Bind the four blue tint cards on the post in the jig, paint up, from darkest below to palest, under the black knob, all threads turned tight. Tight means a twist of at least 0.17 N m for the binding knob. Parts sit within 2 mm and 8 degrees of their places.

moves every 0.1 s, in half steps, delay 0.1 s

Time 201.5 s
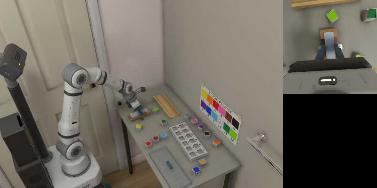C539 R476800575530594514542500409032e410683516

hold
hold
hold
R500498500
hold
R500498500
hold
R500500500
R500502500
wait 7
R500498500
R498496500
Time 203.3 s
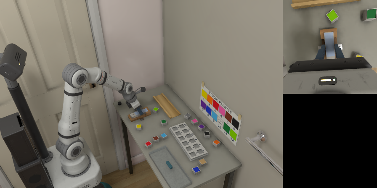C539 R476800575530594514542500409032e410683516

hold
R500500500
hold
R500502500
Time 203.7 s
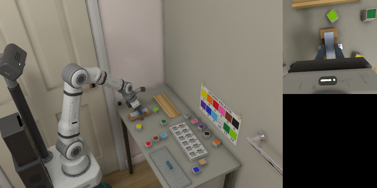C539 R476799575530594514542500409032e410683515

R500502500
hold
hold
hold
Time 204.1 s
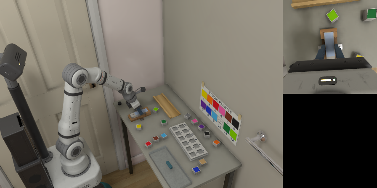C539 R476800575530594514542500409032e410683516

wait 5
R500498500
hold
R500496500
hold
hold
R500502500
hold
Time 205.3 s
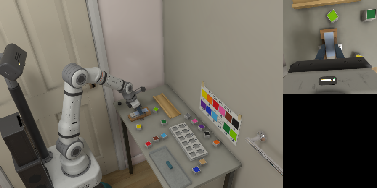C539 R476799575530594514542500409032e410683515

R498502500
hold
R500500500
hold
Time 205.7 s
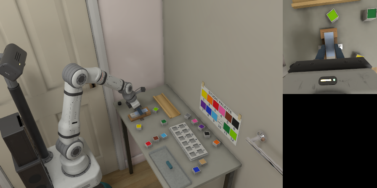C539 R476800575530594514542500409032e410683516

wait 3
R500498500
hold
R500496500
R500498500
R500500500
R500504500
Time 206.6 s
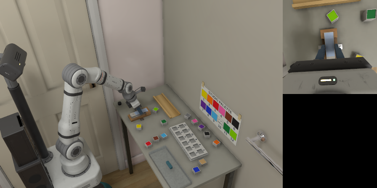C539 R476799575530594514542500409032e410683515

hold
hold
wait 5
R500498500
R500496500
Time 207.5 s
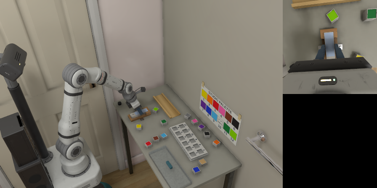C539 R476800575530594514542500409032e410683516

R500496498
hold
R500502500
hold
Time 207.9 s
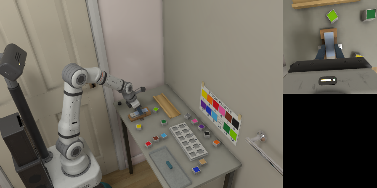C539 R476799575530594514542500409032e409683515

R500502500
R500502500
hold
hold
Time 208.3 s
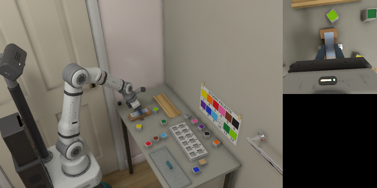C539 R476800575530594514542500409032e410683516

hold
hold
R500498500
hold
R500496500
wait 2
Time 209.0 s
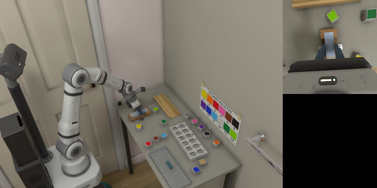C539 R476800575530594514542500409032e410683516

R500502500
hold
R498502500
hold
R500500500
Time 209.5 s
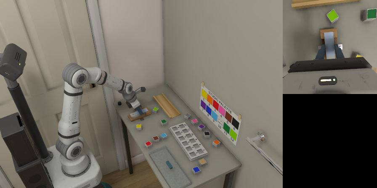C539 R476800575530594514542500409032e410683516

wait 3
R500498500
hold
R500496500
hold
hold
